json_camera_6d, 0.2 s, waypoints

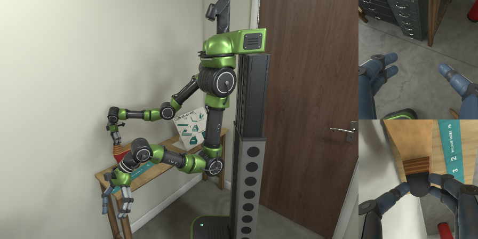R -449 159 1352, 8 94 33, 65 21 -73, 27, tips 0 -21 143, 12 23 146, -12 23 146. L -234 327 675, -12 93 -34, -89 5 45, 64, tips 0 41 146, 12 -40 146, -12 -40 147. Base. Camera 830, -6 -93 -36
{"right": {"position": [-0.449, 0.159, 1.352], "rotation": [0.757, -0.273, 0.594, 0.649, 0.207, -0.732], "gripper": 0.027, "thumb": [0.000, -0.021, 0.143], "index": [0.012, 0.023, 0.146], "middle": [-0.012, 0.023, 0.146]}, "left": {"position": [-0.234, 0.327, 0.675], "rotation": [-0.442, -0.356, -0.823, -0.889, 0.052, 0.455], "gripper": 0.064, "thumb": [0.000, 0.041, 0.146], "index": [0.012, -0.040, 0.146], "middle": [-0.012, -0.040, 0.147]}, "base": [0.000, 0.000, 0.000]}

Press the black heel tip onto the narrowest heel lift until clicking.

{"right": {"position": [-0.449, 0.158, 1.352], "rotation": [0.757, -0.275, 0.593, 0.649, 0.209, -0.731], "gripper": 0.013, "thumb": [0.000, 0.005, 0.131], "index": [0.012, 0.000, 0.137], "middle": [-0.012, -0.001, 0.137]}, "left": {"position": [-0.233, 0.327, 0.675], "rotation": [-0.441, -0.357, -0.823, -0.889, 0.052, 0.454], "gripper": 0.064, "thumb": [0.000, 0.042, 0.145], "index": [0.012, -0.040, 0.146], "middle": [-0.012, -0.041, 0.147]}, "base": [0.000, 0.000, 0.000]}
